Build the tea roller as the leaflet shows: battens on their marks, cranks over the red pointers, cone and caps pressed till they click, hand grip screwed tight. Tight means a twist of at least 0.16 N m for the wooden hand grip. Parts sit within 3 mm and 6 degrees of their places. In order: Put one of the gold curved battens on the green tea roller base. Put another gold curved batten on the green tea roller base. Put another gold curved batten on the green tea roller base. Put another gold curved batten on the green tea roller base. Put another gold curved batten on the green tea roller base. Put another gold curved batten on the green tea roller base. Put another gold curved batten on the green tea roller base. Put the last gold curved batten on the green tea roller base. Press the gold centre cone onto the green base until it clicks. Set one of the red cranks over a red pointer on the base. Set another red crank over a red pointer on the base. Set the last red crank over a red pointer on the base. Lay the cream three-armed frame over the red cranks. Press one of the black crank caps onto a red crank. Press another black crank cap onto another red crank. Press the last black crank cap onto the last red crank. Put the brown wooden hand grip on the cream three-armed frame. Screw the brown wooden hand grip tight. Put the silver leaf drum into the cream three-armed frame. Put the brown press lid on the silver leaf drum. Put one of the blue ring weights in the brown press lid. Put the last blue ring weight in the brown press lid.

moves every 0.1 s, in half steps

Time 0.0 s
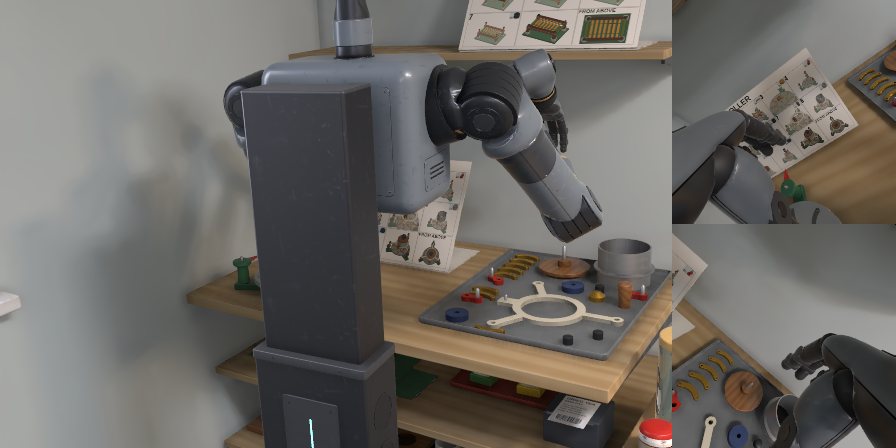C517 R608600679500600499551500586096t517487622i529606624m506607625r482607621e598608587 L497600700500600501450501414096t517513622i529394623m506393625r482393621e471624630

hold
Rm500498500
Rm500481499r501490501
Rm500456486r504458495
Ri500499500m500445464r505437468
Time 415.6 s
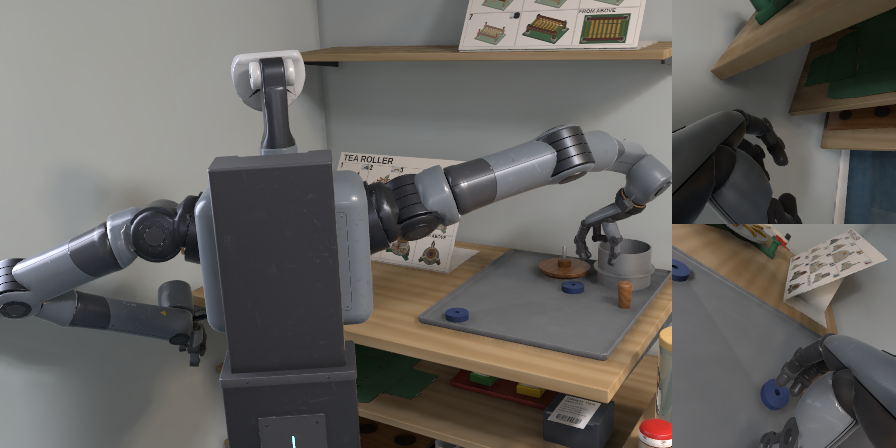C517 R640659667500600501434499575048t516515623i527579625m506580625r487540567e596583596 L406707667500600500509500400016t518476607i526431609m506456575r487460567e346626585

R573524463499488498500
R556522469499492498500
R536522479499496498500
R520518487499498498500
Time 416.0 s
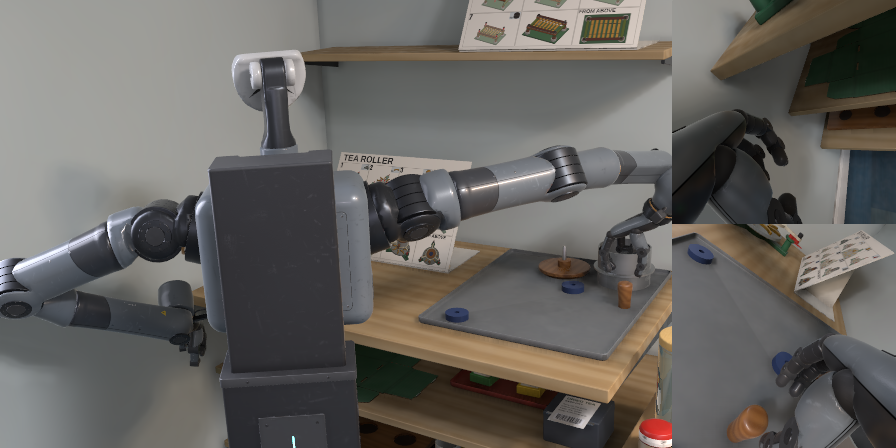C517 R650665662500600501430499571048t516515623i527579625m506580625r487540567e596595606 L406707667500600500509500400016t518476607i526431609m506456575r487460567e346626585

hold
hold
hold
R495508491
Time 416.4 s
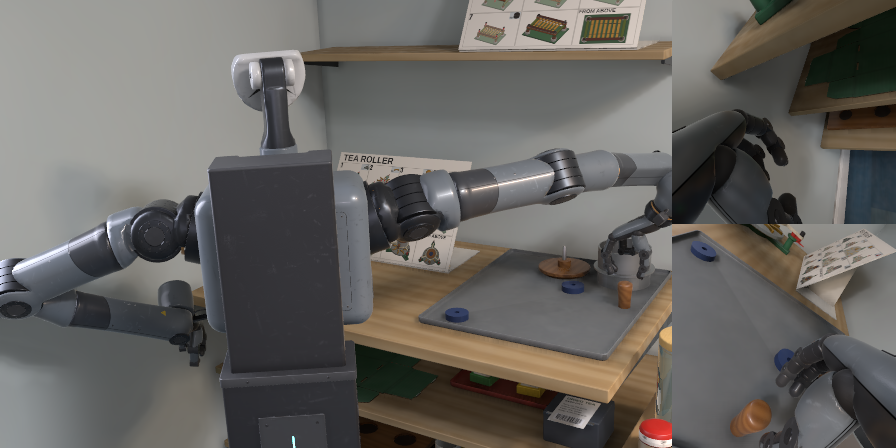C517 R651665661500600501429500571048t516515623i527579625m506580625r487540567e596596607 L406707667500600500509500400016t518476607i526431609m506456575r487460567e346626585

R490518485498502501500
R491522487e505500475
R496526493e503514483
R499524498
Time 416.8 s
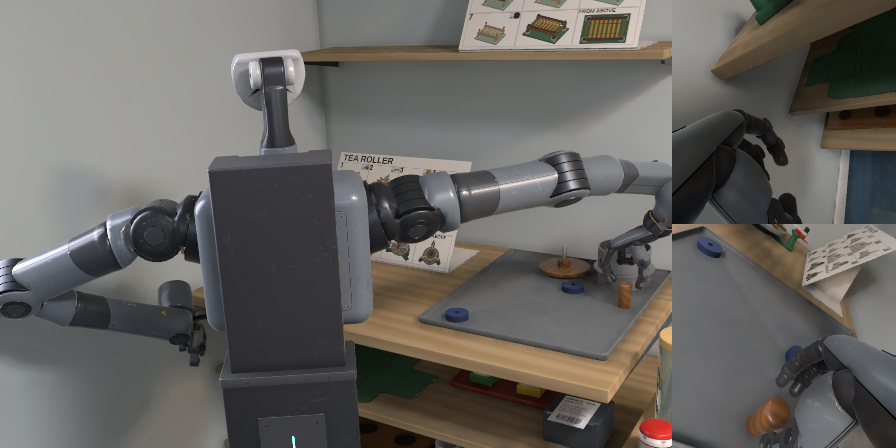C517 R649671658500600500430500572048t516515623i527579625m506580625r487540567e597597603 L406706667500600500509500400016t518476607i526431609m506456575r487460567e346626585

R498518501
R500510500
hold
hold
Rt501503500i500497500m500497500
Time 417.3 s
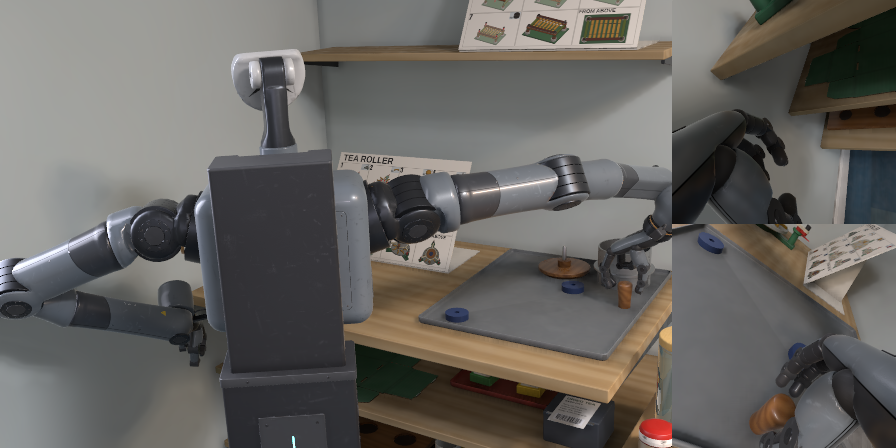C517 R649673658500600500430500572048t516515623i527579625m506580625r487540567e597598603 L406707667500600500509500400016t518476607i526431609m506456575r487460567e346626585

Rt501506500i500495500m500495500
Rm500495500
R500498500t500504500i500495500m500495500
Rt500503500i500495500m500495500
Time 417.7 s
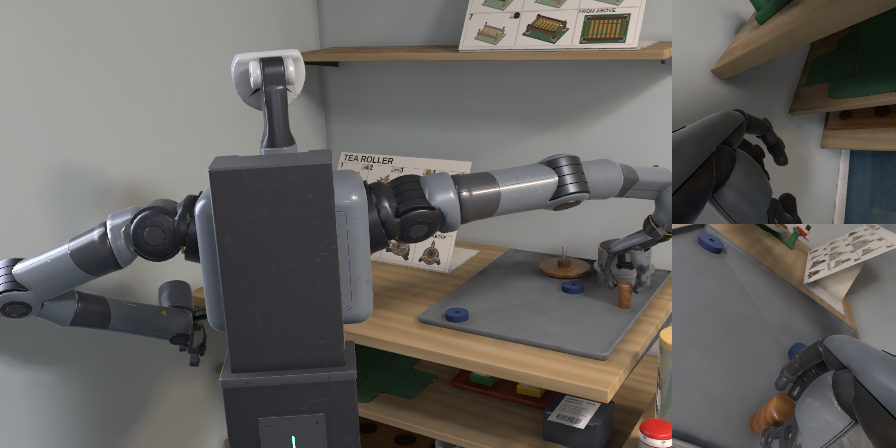C517 R649672658500600500430500571038t517520623i526574625m506574625r487540567e597598603 L406707667500600500509500400016t518476607i526431609m506456575r487460567e346626585

Rt500503500i500495500m500495500
Rt500503500i500495500m500495500
Rt500504500i500495500m500495500
Ri500495500m500495500
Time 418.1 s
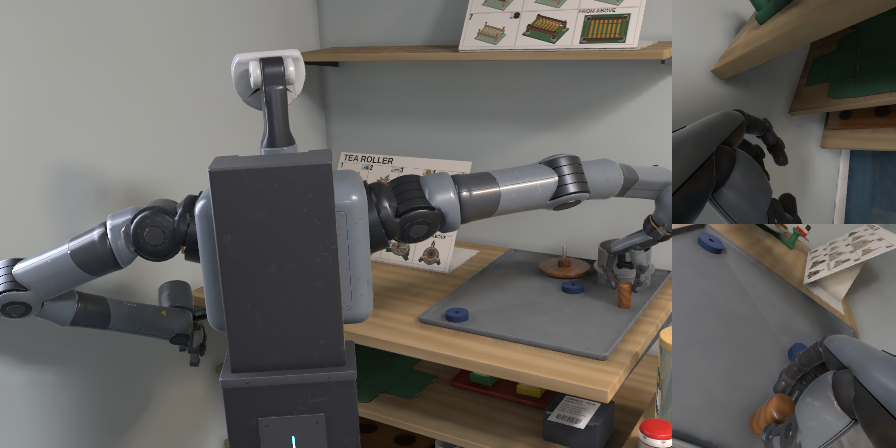C517 R649672658500600500430500571028t517523623i525568625m506568625r487540567e597598603 L406707667500600500509500400016t518476607i526431609m506456575r487460567e346626585

Rt500504500i500495500m500495500
Rt500501500i500499500m500499500
Rt501511498i500495499m500496498r500500499
Rt502521494i499491497m500491496r500500497e504506494
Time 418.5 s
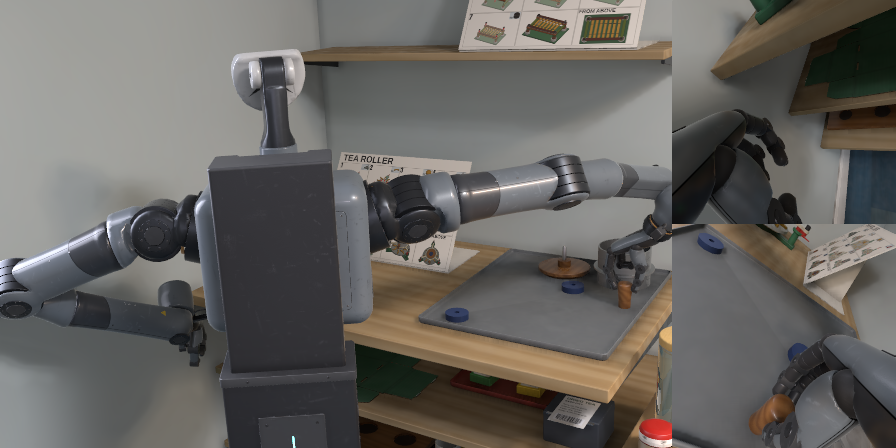C517 R649672659500600500430500571025t517525624i525566625m506565625r487540566e597598603 L406707667500600500509500400016t518476607i526431609m506456575r487460567e346626585

Rt502528491i499487496m500488495
Ri499486495m500488495r500500497
R499500503t503527491i499485495m500486494r500500497
R496498502r500500497
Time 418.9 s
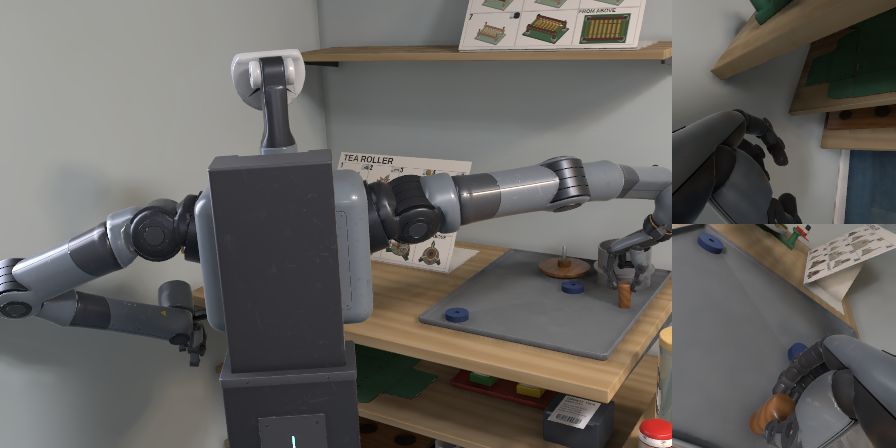C517 R649672659500600500430500572023t516526623i525565625m506565624r487541562e597599603 L406707667500600500509500400016t518476607i526431609m506456575r487460567e346626585

R490490503m500487495r500500497
R479480504500498500500
R459474508500496500500r500501497
R444472513500494500500
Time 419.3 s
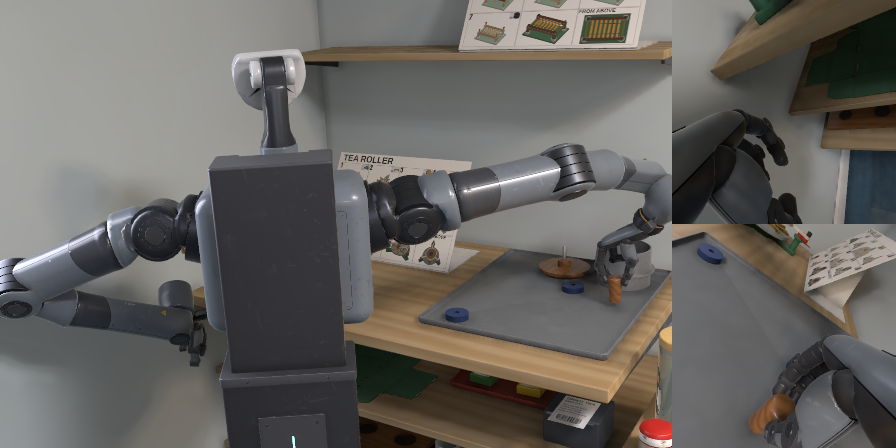C517 R643668660500600499429500570023t516526623i525565625m506565624r487541559e597592598 L406707667500600500509500400016t518476607i526431609m506456575r487460567e346626585

R460482509
Rr500501498
hold
hold
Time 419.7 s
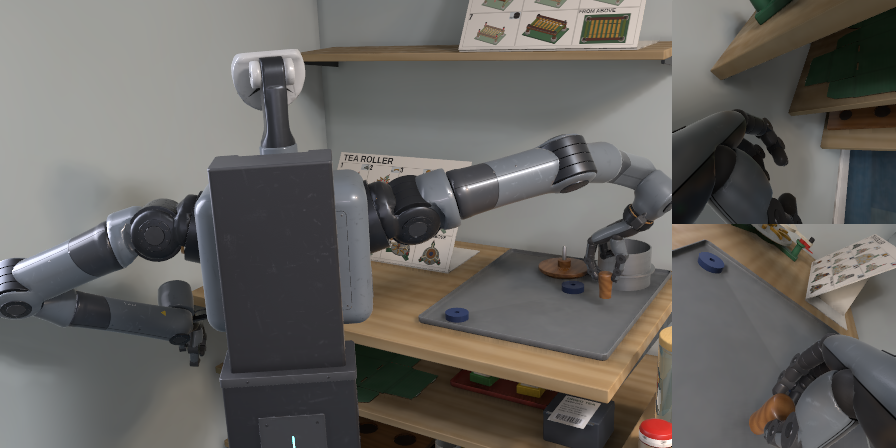C517 R640667661500600499428500569023t516526623i525565625m506565624r486542557e597588595 L406707667500600500509500400016t518476607i526431609m506456575r487460567e346626585

hold
hold
R497498499
hold
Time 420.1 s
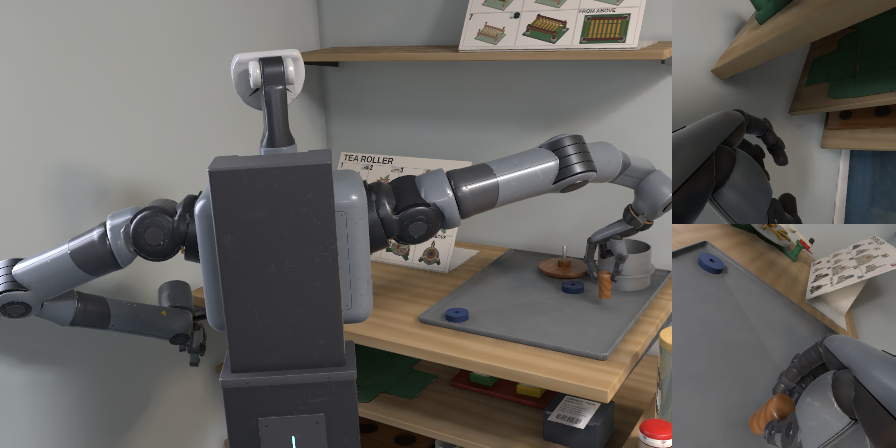C517 R639667661500600500428500569023t516526623i525565625m506565624r486542557e597588595 L406707667500600500509500400016t518476607i526431609m506456575r487460567e346626585

hold
R460486509500492500500
R418474520500486500500
R399470522500482500500
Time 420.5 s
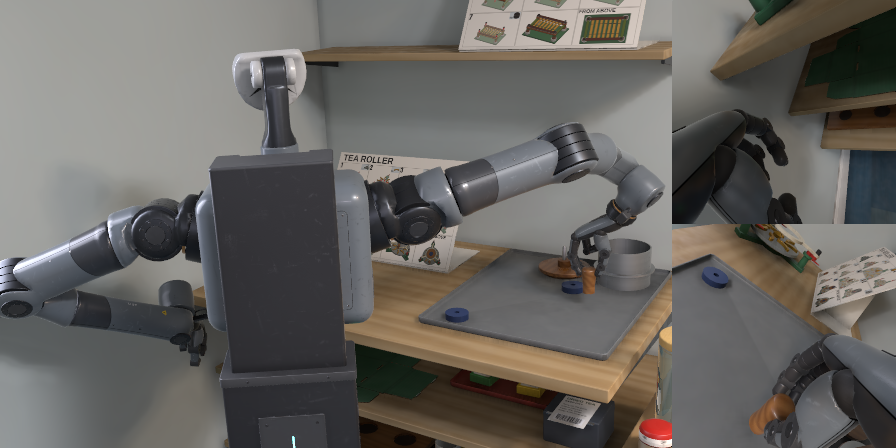C517 R628663664500600500423500564023t516526623i525565625m506565624r486542556e596582592 L406707667500600500509500400016t518476607i526431609m506456575r487460567e346626585

R399472522500482500500
R402476523501482502500
R403478525501482502500
R403480525501480502500
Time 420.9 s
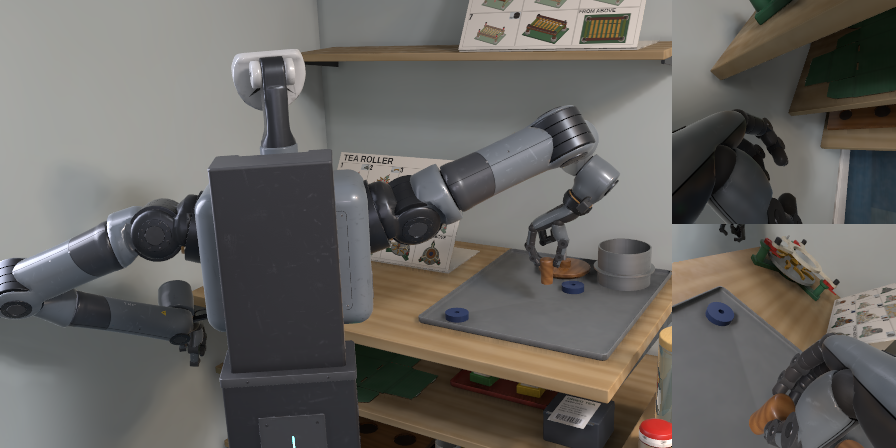C517 R606658669500600500415500552023t516526623i525565625m506565624r486542556e593574589 L406707667500600500509500400016t518476607i526431609m506456575r487460567e346626585

R400478524499480503500
R398480525498480501500
R401480526500480500500
R403482525501480502500t505527491r500501500
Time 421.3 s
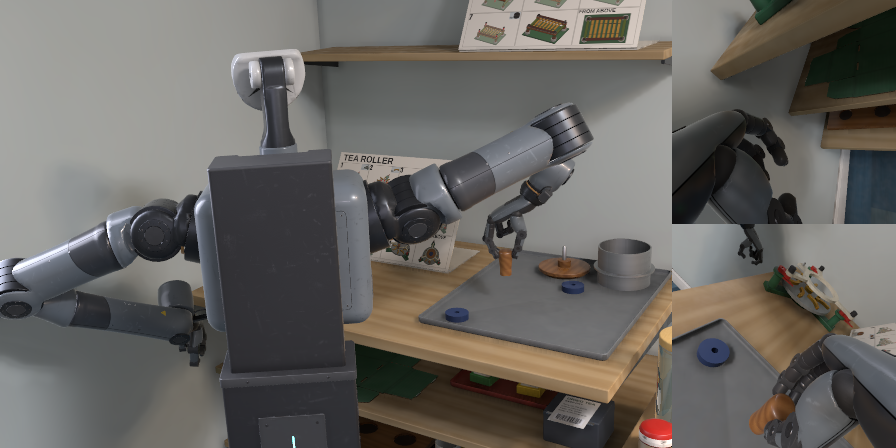C517 R584654675500600500408501538022t516526623i525565625m506565624r486542556e593573589 L406707667500600500509500400016t518476607i526431609m506456575r487460567e346626585

R403482525501480502500
R401482526500480500500
R400484524500480500500
R400484524501480502500
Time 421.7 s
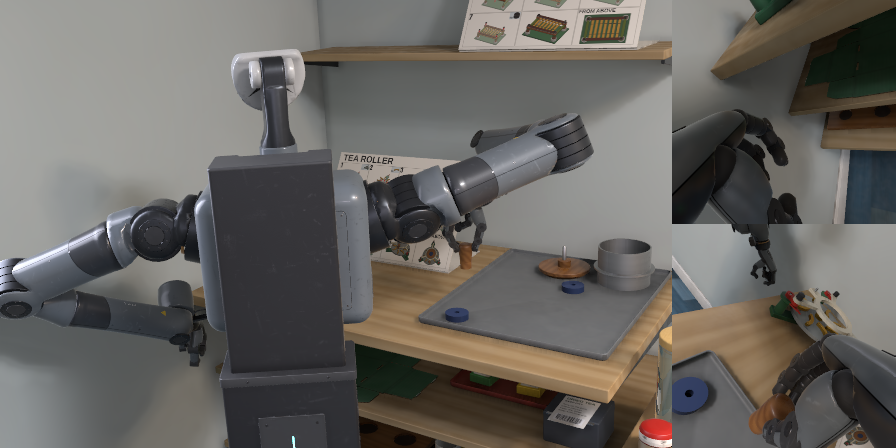C517 R562650680500600500403501524022t518526623i525565625m506564624r486543556e594578593 L406707667500600500509500400016t518476607i526431609m506456575r487460567e346626585

R400484524501480502500
R401484526501480502500
R401484526501480502500
R401486526501480502500
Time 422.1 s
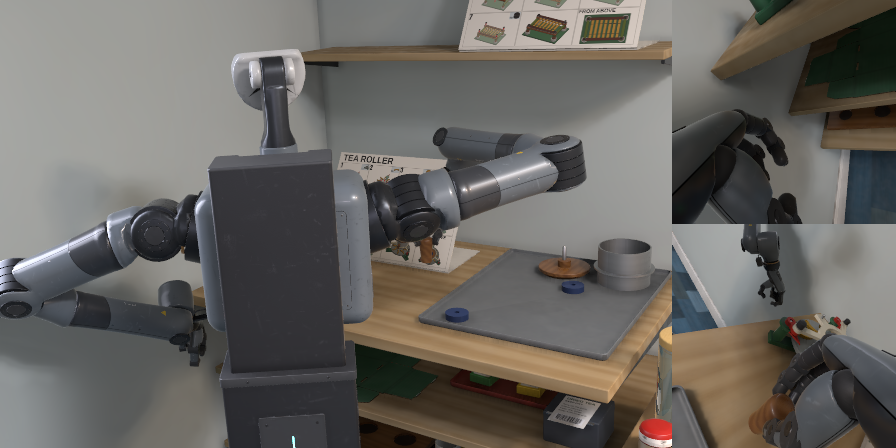C517 R540646686500600500400500509022t518526623i525565625m506564624r486543556e596589603 L406707667500600500509500400016t518476607i526431609m506456575r487460567e346626585

R400486524500480500500
R400486524500480500500
R401486526501478502500
R401488526503478501500
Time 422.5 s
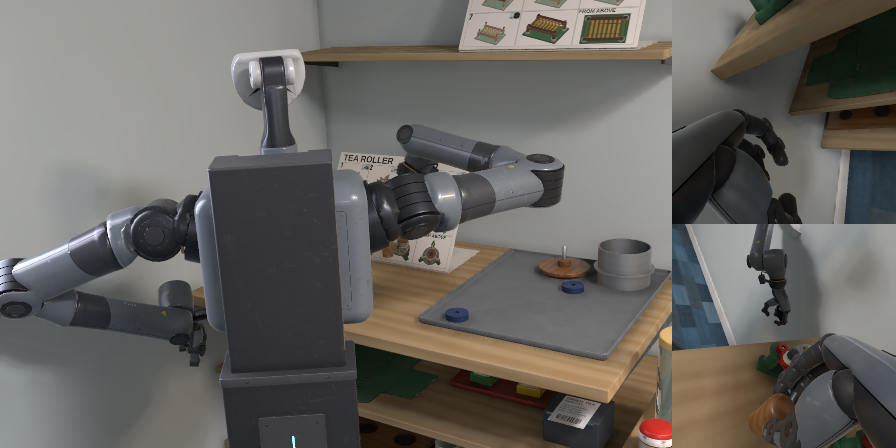C517 R518643692500600499400500493022t518526623i525565625m506564624r486543556e591601621 L406707667500600500509500400016t518476607i526431609m506456575r487460567e346626585

R401488526503480501500
R400488524501480502500e444518580
R400490524500480500500
R401490526502480499500
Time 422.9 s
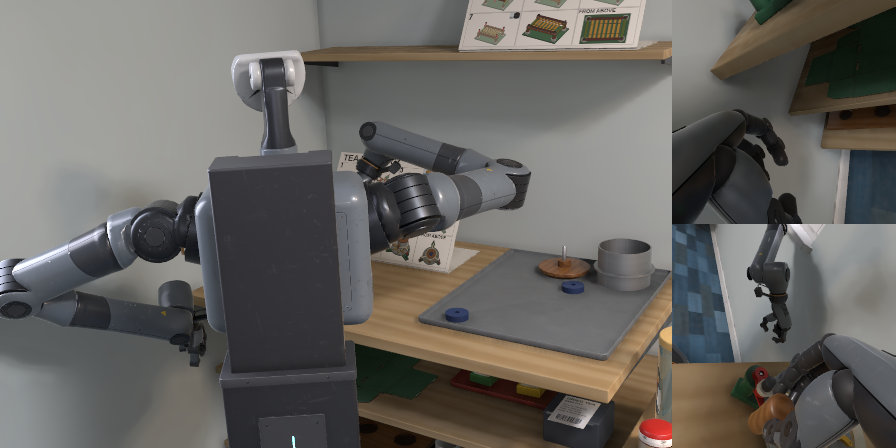C517 R496641697500600499403500477022t518526623i525565625m506564624r486543556e579606639 L406707667500600500509500400016t518476607i526431609m506456575r487460567e346626585

R399490527503480501500t502527490
R398492525501480502500
R400494524501480502500
R401494526501482502500
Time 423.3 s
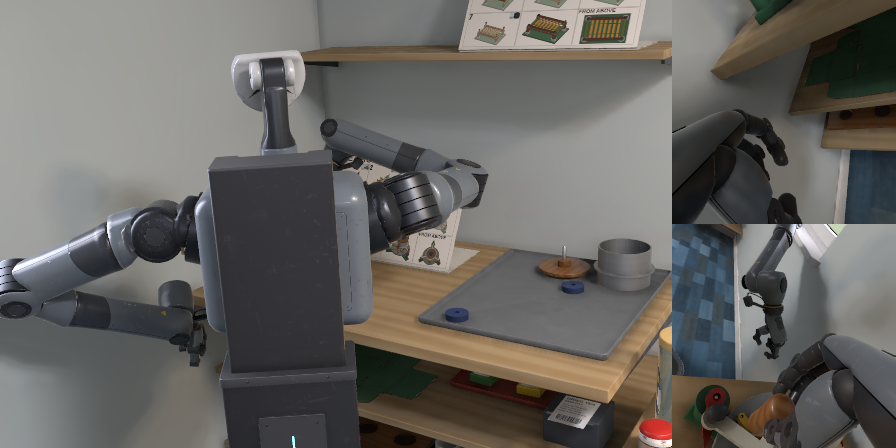C517 R474640703500600499407499462022t517526623i525566625m506564624r486543556e560608653 L406707667500600500509500400016t518476607i526431609m506456575r487460567e346626585

R403498525503482501500e404484545
R413502522503484501500
R427504520503488501500
R448512513501492502500
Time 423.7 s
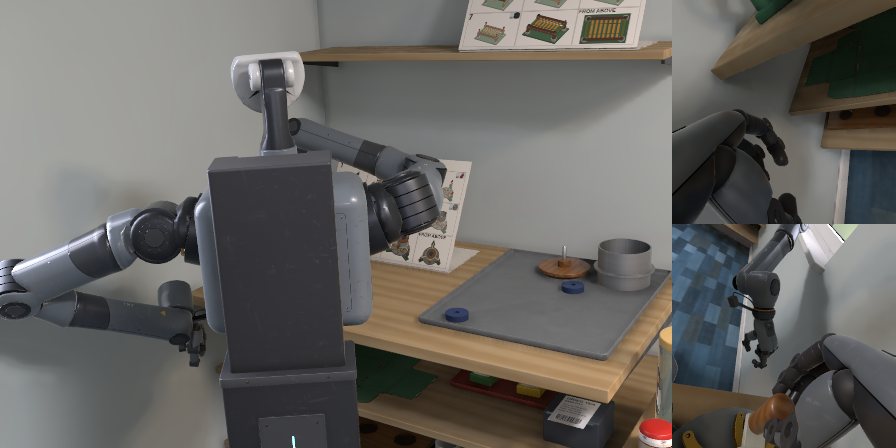C517 R455641707500600500412500452022t517526623i525566625m506564624r486543556e539606661 L406707667500600500509500400016t518476607i526431609m506456575r487460567e346627585

R469516509501496502500
R487510505
hold
hold
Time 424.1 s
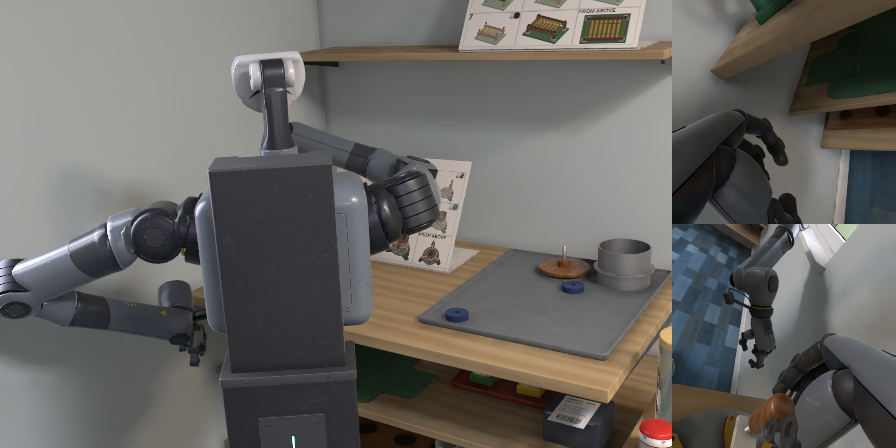C517 R452643708499600500413499451022t517526623i525566625m506564624r486543556e534607662 L406707667500600500509500400016t518476607i526431609m506456575r487460567e346627585

hold
hold
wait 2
R501500502
hold
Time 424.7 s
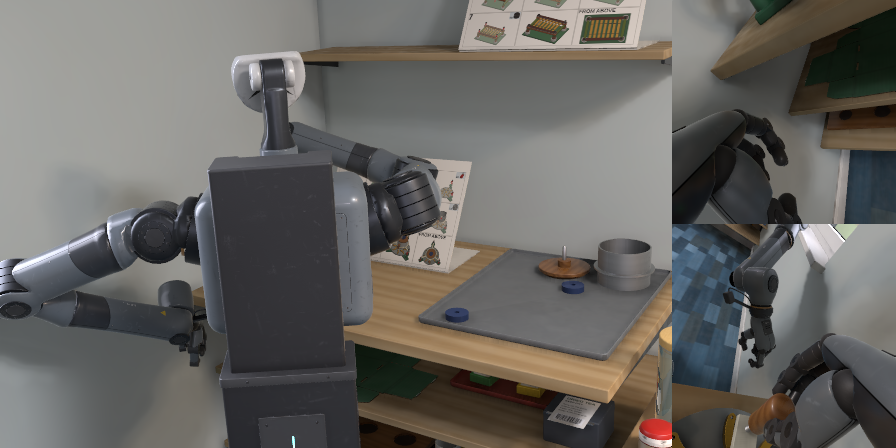C517 R453643709499600500413499451022t517526623i525566625m506564624r486543556e535607662 L406707667500600500509500400016t518476607i526431609m506456575r487460567e346627585

hold
hold
R504502498
R505508497499498498500
R504512500
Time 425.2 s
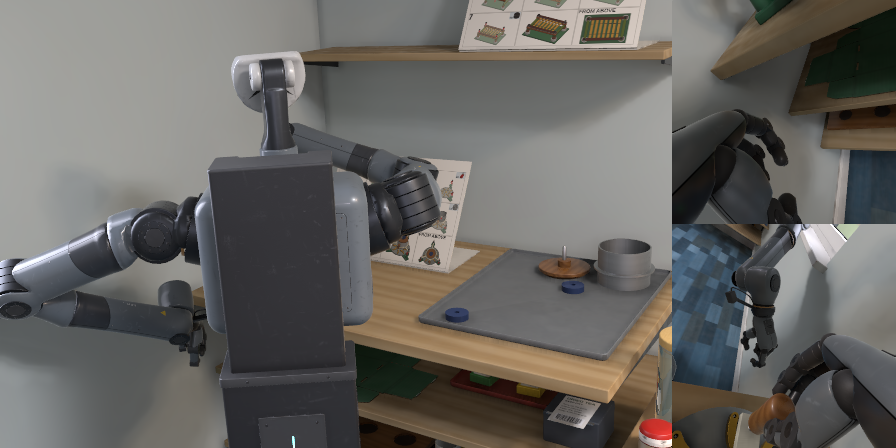C517 R453644708500600500413500451022t517526623i525566625m506564624r486543556e535607662 L406707667500600500509500400016t518476607i526431609m506456575r487460567e346627585

R500514500500500500500
R500516500
R502516499
R502514499
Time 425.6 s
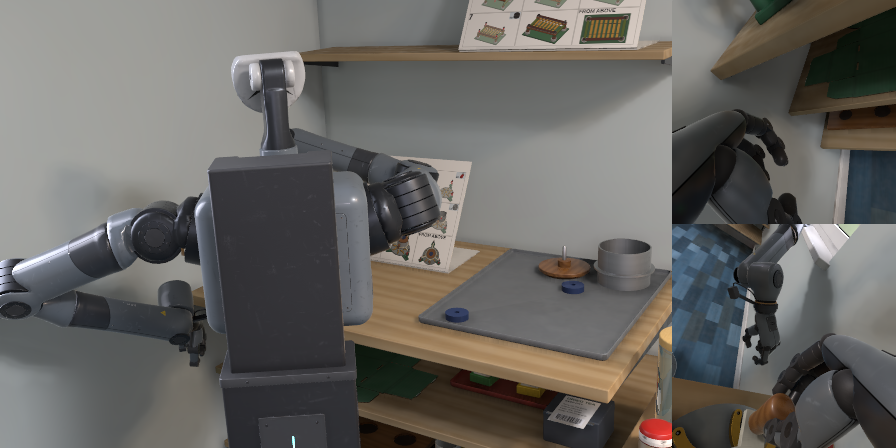C517 R453647708500600500413500451022t517526623i525566625m506564624r486543556e535609661 L406707667500600500509500400016t518476607i526431609m506456575r487460567e346627585

R499512498
hold
hold
R498506501499536498500
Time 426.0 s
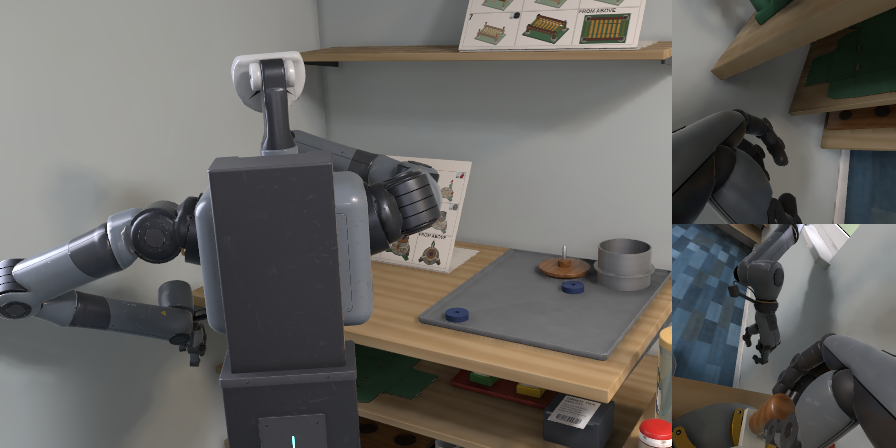C517 R453648708500600500411500454022t517526623i525565624m506564624r486543556e535609661 L406707667500600500509500400016t518476607i526431609m506456575r487460567e346626585

R498508501498574496500
R500508500501594497500e581498479
R502508499500600500500
R503510501500600500500e554506479
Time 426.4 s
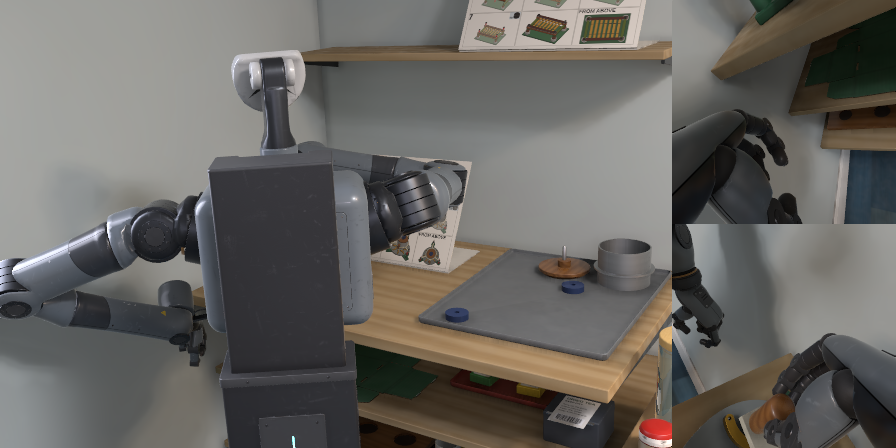C517 R453648709501600500403501523022t517526623i525565624m506564624r486543556e550609658 L406706667500600500509500400016t518476607i526431609m506456575r487460567e346626585

R501510502499600498500e528522485
R501510502499602498500e507528492
R504510503500602500500e489520501
R504510503500604500500
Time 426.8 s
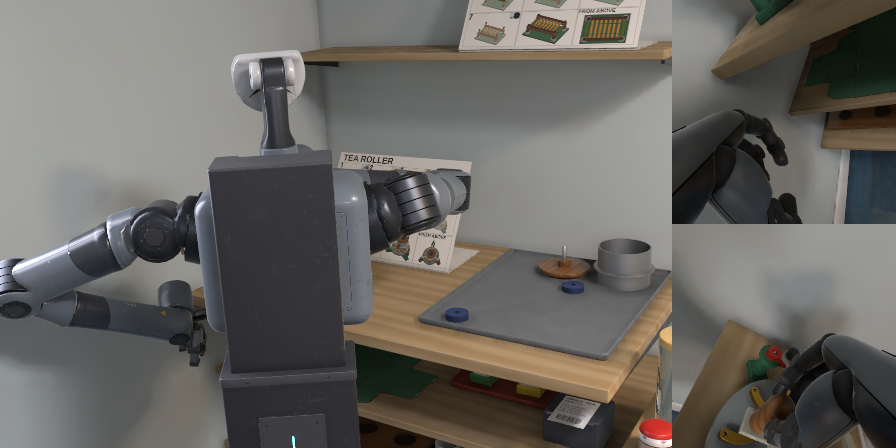C517 R453648709500600500445500584022t517526623i525565624m506564624r486543556e552613656 L406707667500600500509500400016t518476607i526431609m506456575r487460567e346626585

R505510504501604497500
R505510504500604496500e432498521
R505510506499604498500e425492520
R505510506501600497500e418500515
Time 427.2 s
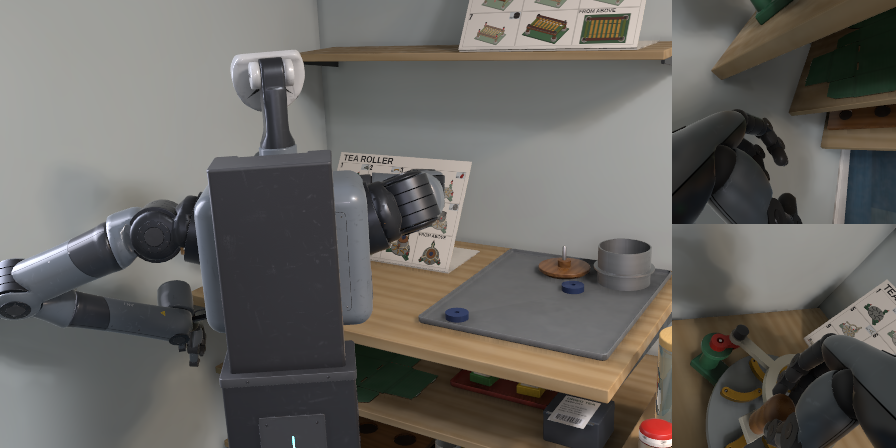C517 R453647709499600500519500598022t517526623i525565624m506563624r486543556e539613660 L406706667500600500509500400016t518476607i526431609m506456575r487460567e346626585

R506510504500590496500t502522494i499489497m500491497e421496512
R505508502498556496500t501509498i500496499m500497499e450486508
R505508502499522498500t500499500i500501500m500501500e484484504
R505508502i500502500m500501500e499484503
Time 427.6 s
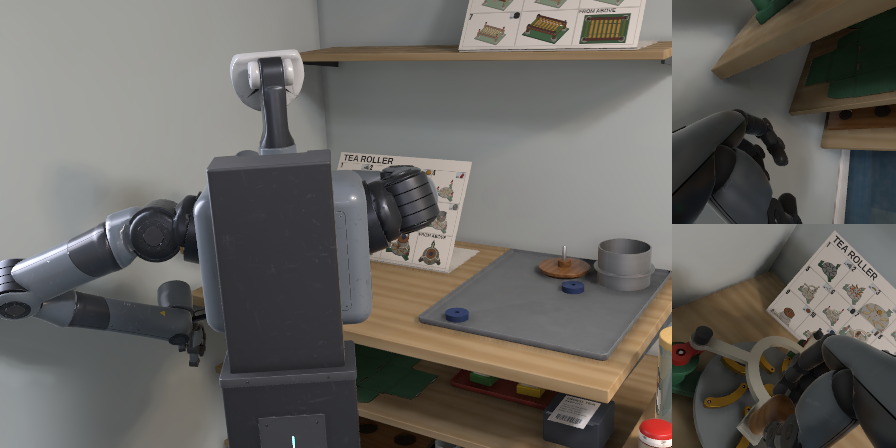C517 R454648709500600500551500586026t517523623i525566624m506564624r486543556e529611662 L406707667500600500509500400016t518476607i526431609m506456575r487460567e346626585

R505506502499496498500t500499500i500502500m500502500e505486502
R501502502500462500500t500500499i500502500m500503500e538486499
R498500501500422500500t500498499i500505500m500507500r500499501
R502500499498398501500t500492500i501511500m500512500r500499505
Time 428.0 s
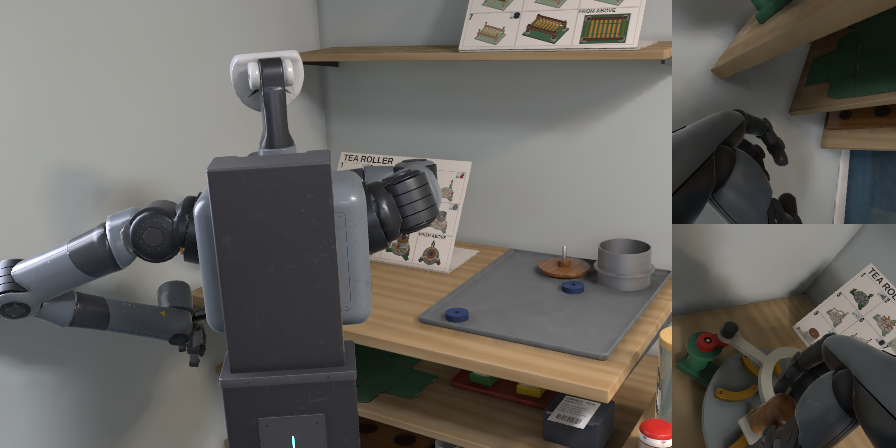C517 R453648710502600500514500599033t517520623i526570624m506569624r486543557e536608661 L406707667500600500509500400016t518476607i526431609m506456575r487460567e346626585

R502498499499388503500t500489500i501511500m500512500r500497506
R499498498500384504500t500494500r500498507
R496498497499384503500t500499500r500499505
R496496497499390503500r500500504
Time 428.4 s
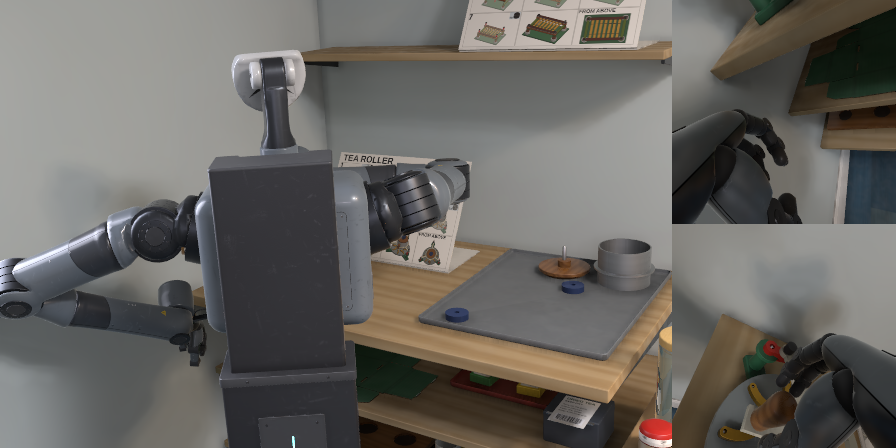C517 R453649709502600499434502575050t517513623i526579624m506579624r487540565e552607657 L406707667500600500509500400016t518476607i526431609m506456575r487460567e346626585

R499496498500398504500
R500496500500402504500
R500496500499404503500
R498496501499402503500
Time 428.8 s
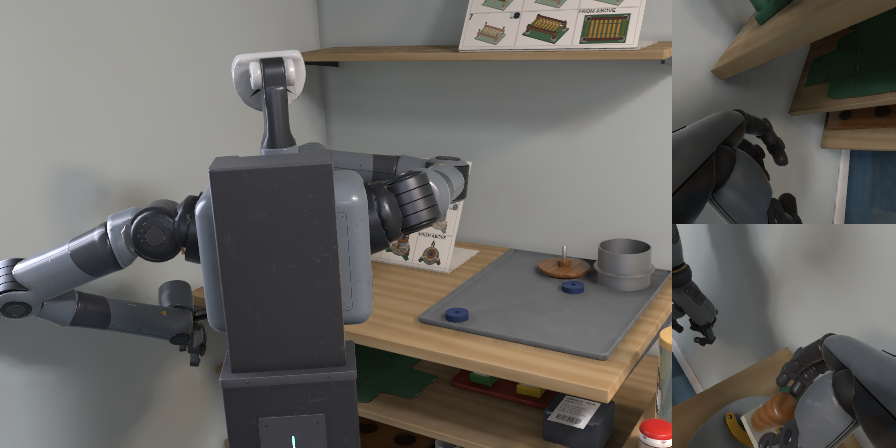C517 R454648709502600500401502511049t517514623i527579624m506580624r487540566e551607657 L406707667500600500509500400016t518476607i526431609m506456575r487460567e346626585

R498496501499394503500
R499496498499386503500
R499498498498384501500e378484520
R499498498498386501500e361462513
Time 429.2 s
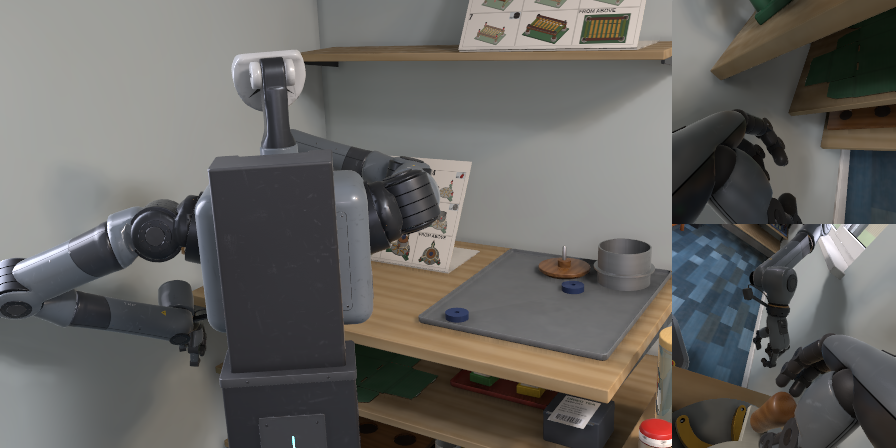C517 R454648709500600500426500433049t517514623i527579624m506580624r487540566e531607662 L406707667500600500509500400016t518476607i526431609m506456575r487460567e346626585

R499496498500400500500
R500496500502414499500
R502498499499438498500
R501498497499472498500
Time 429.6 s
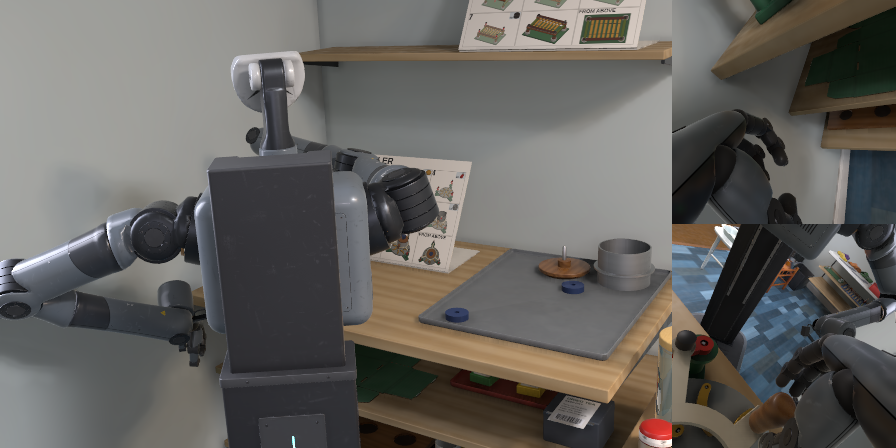C517 R453648708500600499472499404049t517514623i527579624m506580624r487540566e504600660 L406707667500600500509500400016t518476607i526431609m506456575r487460567e346626585

hold
hold
hold
hold
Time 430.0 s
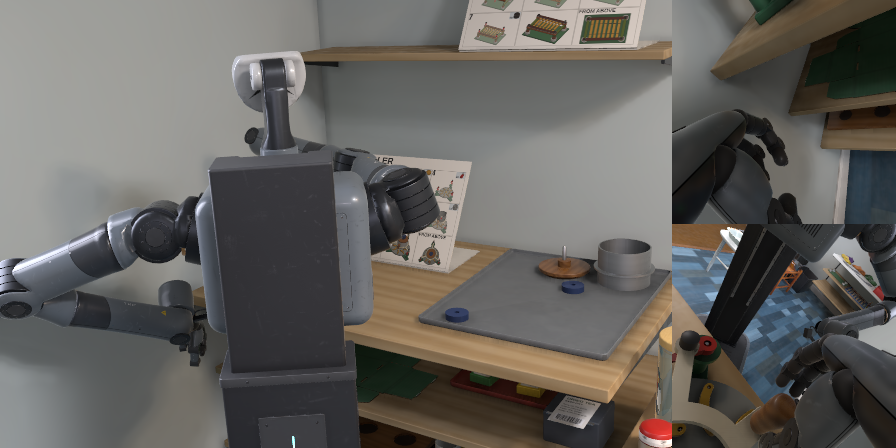C517 R454648708500600500472500404049t517514623i527579624m506580624r487540566e503599659 L406707667500600500509500400016t518476607i526431609m506456575r487460567e346626585

R500498500t500503500i500497500m500498500
R502498499t500509500i499492500m500492500
Rt500512500i499488500m500489500
Rt500511500i499489500m500489500
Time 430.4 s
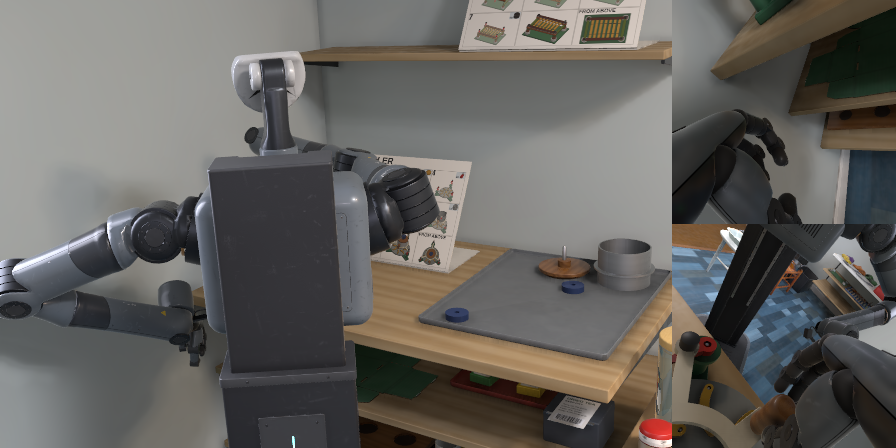C517 R454648708501600500472500404031t517523623i526570624m506571624r487540566e503599660 L406707667500600500509500400016t518476607i526431609m506456575r487460567e346626585

Rt500509500i499489500m500489500
Rt500502500i499490500m500489500
Rt501506498i500498499m500498498r500500499
Rt502518495i500494497m500495496r500500497
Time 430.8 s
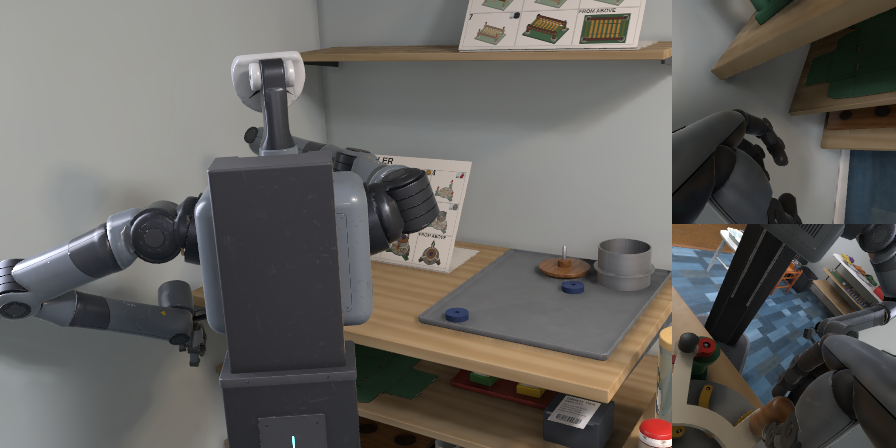C517 R454648708501600500472500404025t517524623i525565625m506566625r487540566e503599660 L406707667500600500509500400016t518476607i526431609m506456575r487460567e346626585

Rt503527491i499492496m500492495
Rr500500497
Rt502525492i499487496m500488496r500500497
R499500498m500487496
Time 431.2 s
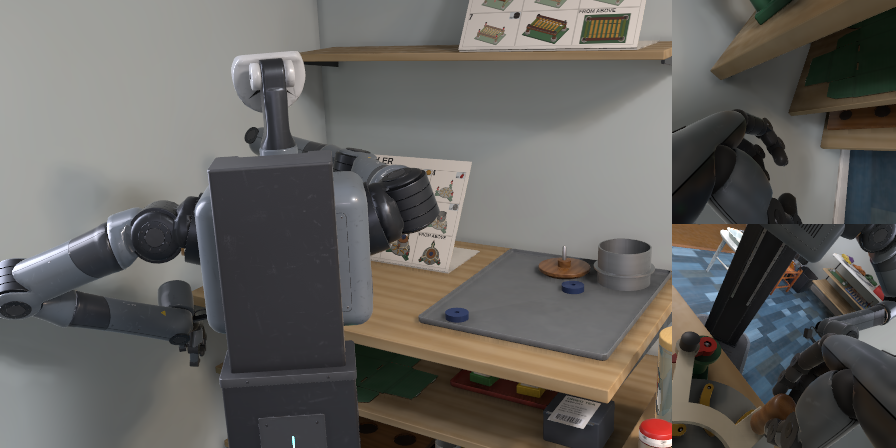C517 R454648708501600500472500404022t517527623i525565624m506566624r487541562e503599660 L406707667500600500509500400016t518476607i526431609m506456575r487460567e346626585

R500500500500506500500r500500497
R498502501500536500500r500500497e566498515
R500504500500570500500
R504506498500592500500r500501498
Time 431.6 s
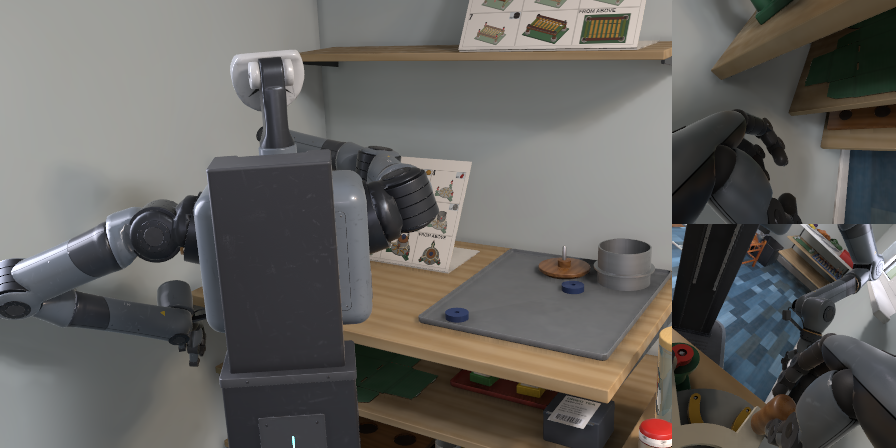C517 R453648709501600501441501420022t516527623i525565624m506566624r487541559e516600662 L406707667500600500509500400016t518476607i526431609m506456575r487460567e346626585

R502506499500608500500
R500506500498614501500
R501508502498614501500t504525492m500487495r500501499
R504508503500606500500e593480475
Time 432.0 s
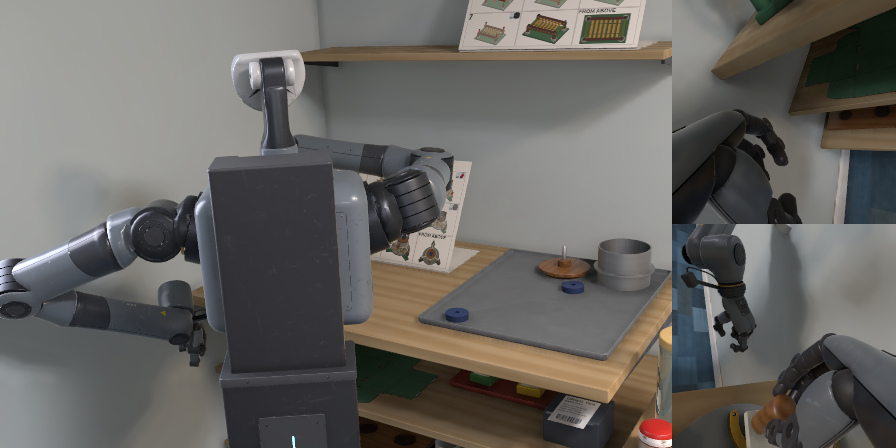C517 R453648709501600500400501491022t516527623i525565624m506566624r487542557e544602660 L406706667500600500509500400016t518476607i526431609m506456575r487460567e346626585

R504508503500594500500e565466478
R504508503498588501500
R504508503500586500500e528468488
R504510503500584500500e514474493
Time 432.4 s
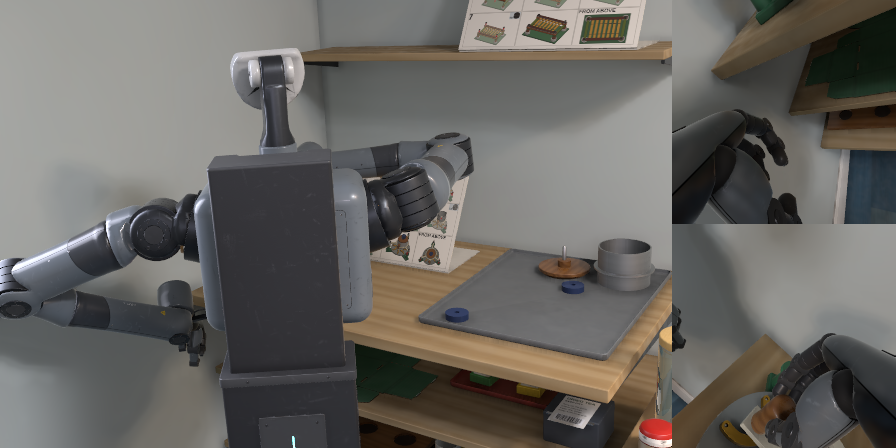C517 R453647709501600500416501554022t516527623i525565624m506566624r487542557e554594657 L406706667500600500509500400016t518476607i526431609m506456575r487460567e346626585

R505510502500586500500e496486500
R506510504499596498500e480500508
R507512505498606496500
R507512505500612496500
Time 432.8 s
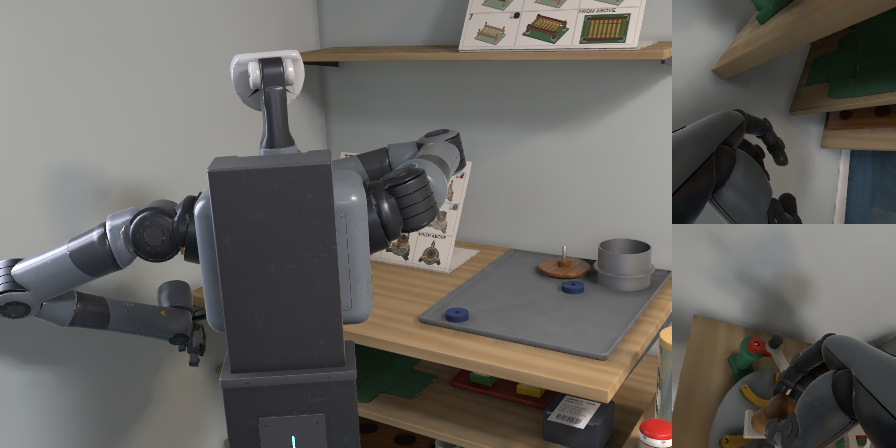C517 R453647709500600499474500596022t517527623i525565624m506566624r487542557e550593658 L406707667500600500509500400016t518476607i526431609m506456575r487460567e346626585

R509512504500616496500
R511510503500612496500e413504520
R511510503500598496500t502519494i499491497m500490496e417502513
R513510503500560496500t500507498i500497499m500497499e447508507
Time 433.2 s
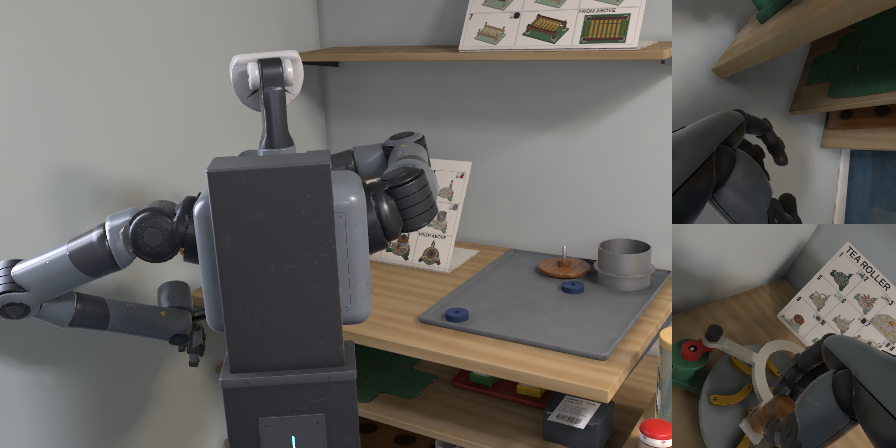C517 R453647710499600500546500589022t517527623i525565624m506566624r487542557e532594662 L406707667500600500509500400016t518476607i526431609m506456575r487460567e346626585

R512508501501522497500t499500500i500501500m500501500
Rt499499500i500502500m500502500
R510506502499494498500t499499500i500502500m500503500
R504502503499460498500t500500499i500502500m500503500
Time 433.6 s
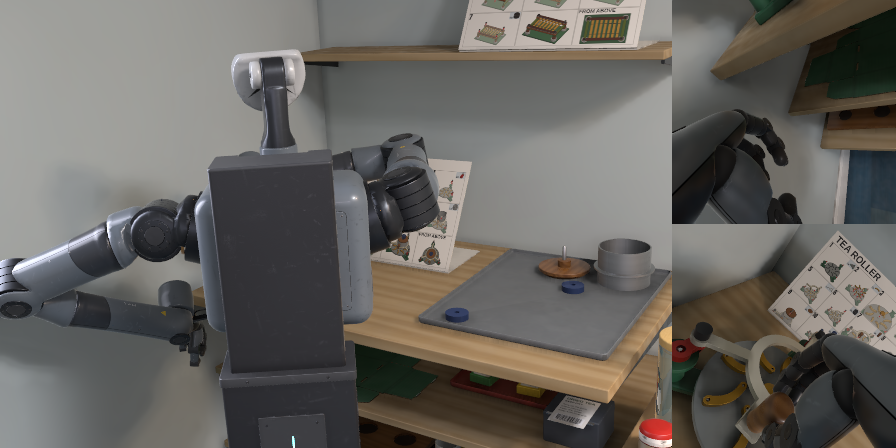C517 R454648709500600500545500589029t517522623i525568624m506568624r487542557e531594662 L406707667500600500509500400016t518476607i526431609m506456575r487460567e346626585

R498500501500420500500t500497499i500505500m500506500r500499501
R500500500499396503500t500491500i501511501m500511501r500499505e587494482
R500498500499388503500t500490500
R499498498499386503500t500494500r500499506e573496476
